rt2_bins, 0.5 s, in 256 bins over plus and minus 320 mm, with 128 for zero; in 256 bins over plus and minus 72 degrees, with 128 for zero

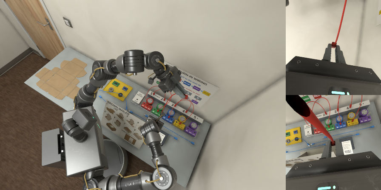R 529 31 361, 43 39 -82, 67 -74 0, 14. L 571 -13 805, 58 -58 -58, 71 71 0, 14. Base. Camera 262 -274 1404, 19 44 -88, 96 -29 6

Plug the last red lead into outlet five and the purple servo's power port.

0 128 128 128 128 128 128 255 128 128 128 128 128 128 255 177 125 113
